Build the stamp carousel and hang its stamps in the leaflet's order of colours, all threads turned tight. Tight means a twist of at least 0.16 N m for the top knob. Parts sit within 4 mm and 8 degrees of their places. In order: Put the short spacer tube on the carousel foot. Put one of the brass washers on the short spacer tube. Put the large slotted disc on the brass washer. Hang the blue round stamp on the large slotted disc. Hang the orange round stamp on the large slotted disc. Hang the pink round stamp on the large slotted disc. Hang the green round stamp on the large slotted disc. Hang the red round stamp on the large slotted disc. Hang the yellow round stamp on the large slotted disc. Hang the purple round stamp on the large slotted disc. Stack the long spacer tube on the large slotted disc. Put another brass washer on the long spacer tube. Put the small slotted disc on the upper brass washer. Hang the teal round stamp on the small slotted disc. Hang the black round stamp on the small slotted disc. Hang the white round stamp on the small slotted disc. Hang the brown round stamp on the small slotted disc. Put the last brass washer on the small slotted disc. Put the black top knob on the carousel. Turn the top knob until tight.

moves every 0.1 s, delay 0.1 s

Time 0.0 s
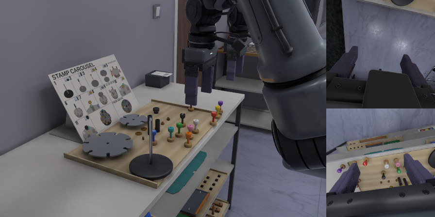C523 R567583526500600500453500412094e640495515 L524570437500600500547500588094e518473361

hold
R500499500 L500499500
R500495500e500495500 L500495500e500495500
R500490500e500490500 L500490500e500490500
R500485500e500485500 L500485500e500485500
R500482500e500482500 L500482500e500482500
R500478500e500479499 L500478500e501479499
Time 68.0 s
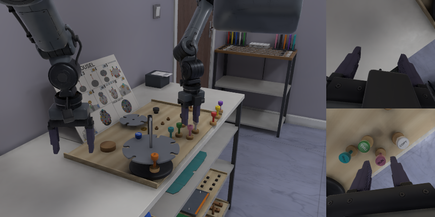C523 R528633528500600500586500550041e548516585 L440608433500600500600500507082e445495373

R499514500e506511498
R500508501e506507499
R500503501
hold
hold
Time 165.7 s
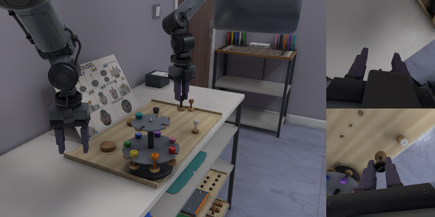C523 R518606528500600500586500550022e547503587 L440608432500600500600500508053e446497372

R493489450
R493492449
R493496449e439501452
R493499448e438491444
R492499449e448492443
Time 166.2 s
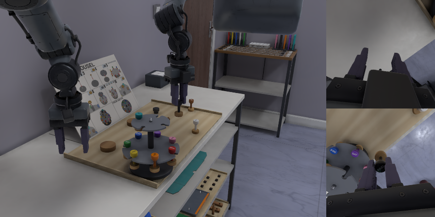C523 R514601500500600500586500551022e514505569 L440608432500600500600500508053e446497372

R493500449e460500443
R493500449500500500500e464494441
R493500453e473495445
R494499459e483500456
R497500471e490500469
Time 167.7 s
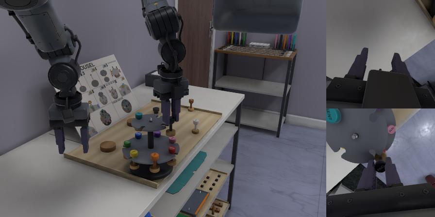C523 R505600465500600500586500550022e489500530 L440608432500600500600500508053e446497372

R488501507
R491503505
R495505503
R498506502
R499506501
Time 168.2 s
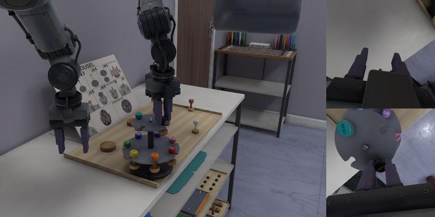C523 R501601468500600500586500550022e490500533 L440608432500600500600500508053e446497372

hold
hold
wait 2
R500500500500500500519
hold
hold
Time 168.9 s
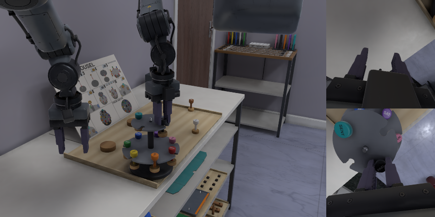C523 R500603468500600500586500550022e490501533 L440608432500600500600500508053e446497372

hold
hold
hold
R500497500
R500490500
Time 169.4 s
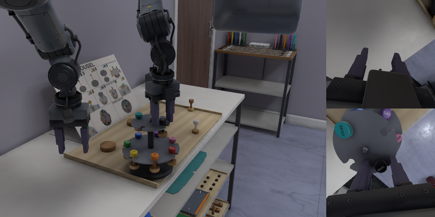C523 R500603468500600500586500550041e490501533 L440608432500600500600500508053e446497372

R500483501
R500479503
R500482511
R500491524e508488523
R499498537e515490536
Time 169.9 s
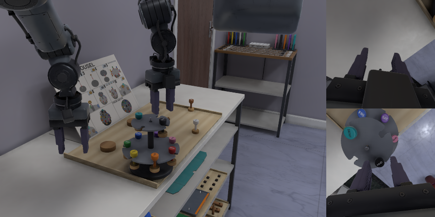C523 R500594474500600500586500550041e491494539 L440608432500600500600500508053e446497372

R499500548e523491545
R499500554e530490551
R500500555e535490550
R499500555e539490548
R499500555e542491544
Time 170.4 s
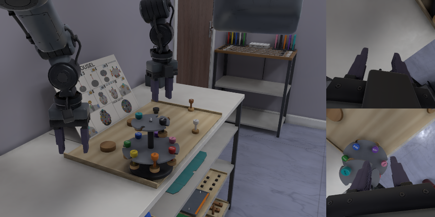C523 R500594499500600500586500550041e504490561 L440608432500600500600500508053e446497372

R500500555e545490539
R499500555
R504500553e551500532
R513500551e558506530
R526501543e562511527
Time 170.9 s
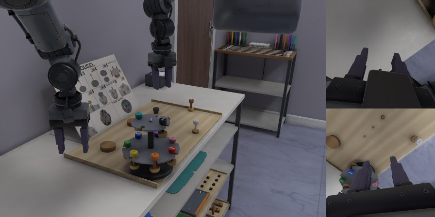C523 R501594529500600500586500550041e529486582 L440608432500600500600500508053e446497372

R540501530e564512521
R550501517e561510513
R552503507e558509509
R549512502e550511504
R542525500e539516499
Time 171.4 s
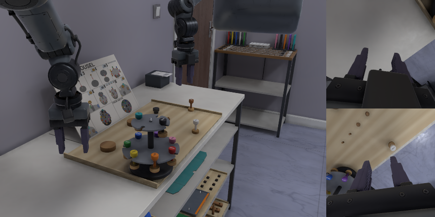C523 R525595541500600500586500550041e563492592 L440608433500600500600500508053e446497372

R528538500
R514548500
R504550501
R501548500e487524496
R501539500
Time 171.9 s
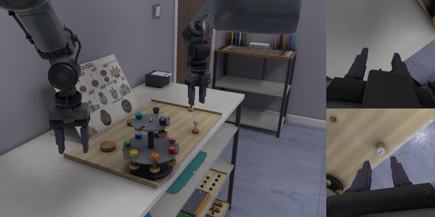C523 R535618541500600500586499551041e570501591 L440608432500600500600500508053e446497372

R500526499
R498513500
R499505500
R501501500
hold
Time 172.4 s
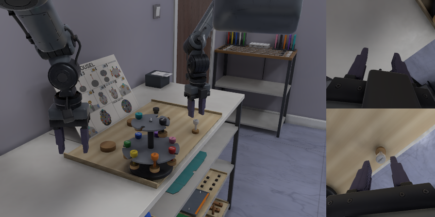C523 R535629541500600500586500550041e566508589 L440608432500600500600500508053e446497372

hold
R499504500
R499509500
R500514500
R500517500
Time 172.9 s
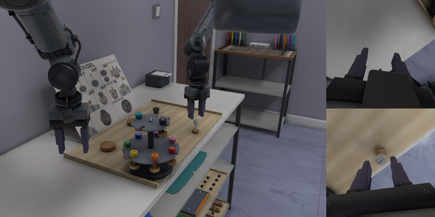C523 R535631541500600500586500550041e566509589 L440608432500600500600500508053e446497372

R500515500
R500510500
R501505501
hold
hold
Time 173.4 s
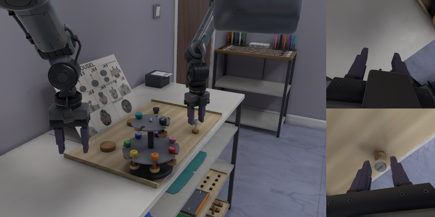C523 R535637541500600500586500550041e563513588 L440608432500600500600500508053e446497372

R499500500500500500460
hold
R500500500
hold
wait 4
R500493500
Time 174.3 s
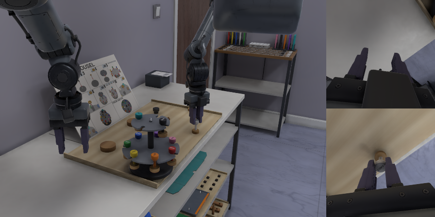C523 R535637541500600500586500550022e563513588 L440608432500600500600500508053e446497372

R500485500
R500472500
R498462497
R492462488
R486467478e482494501
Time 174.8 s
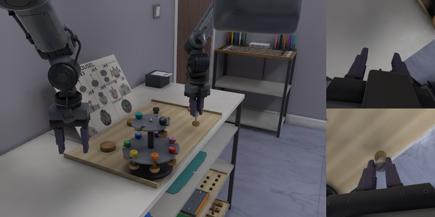C523 R535626541500600500586500550022e568507590 L440608432500600500600500508053e446497372

R479471467e462501498
R475474461e446506492
R474476458e439508486
R475477457e438507481
R480480454e435506473
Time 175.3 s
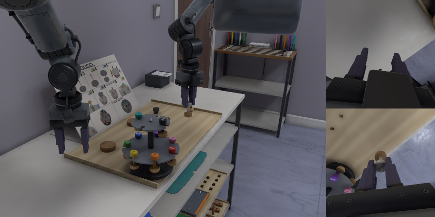C523 R523608521500600500586500550022e540509584 L440608432500600500600500508053e446497372

R484482450e431501465
R490486447e426490456
R495490447e430487446
R501494447e438488438
R506496446e450495435
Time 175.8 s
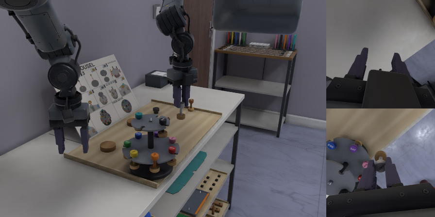C523 R516601496500600500586500551022e509506564 L440608432500600500600500508053e446497372

R508498445499500500500e459495431
R506499445e466489428
R498500447e476489433
R487500450e486494447
R472500460
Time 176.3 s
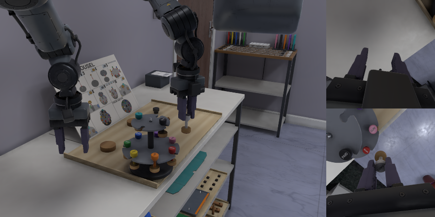C523 R518600466500600500586500550022e488501526 L440608432500600500600500508053e446497372

R459499472
R450499487
R447499497
R449499504
R455500506
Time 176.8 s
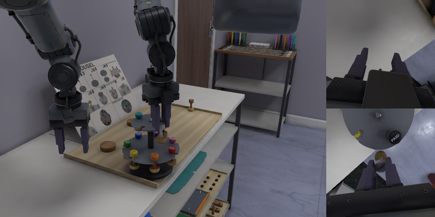C523 R496600453500600500586500550022e486499519 L440608432500600500600500508053e446497372

R467500505
R480500503
R491500501
hold
hold
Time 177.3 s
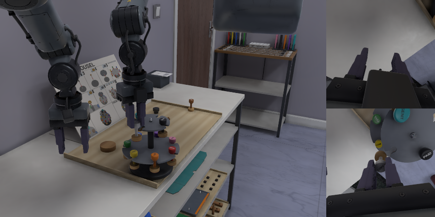C523 R481600455500600499586500551022e486497521 L440608432500600500600500508053e446497372

hold
hold
R502500505
R505500509e501497507
R506500512e501495508
R506500512e502497511
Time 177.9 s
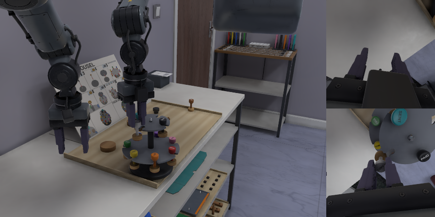C523 R482600457500600499586500551022e486496523 L440608432500600500600500508053e446497372

R507501513
R507501512
R505503509
R503505505
R502506502
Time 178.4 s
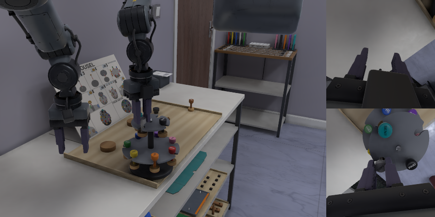C523 R485600463500600499586500551022e488496528 L440608432500600500600500508053e446497372

R501506501
R500504500
hold
hold
hold
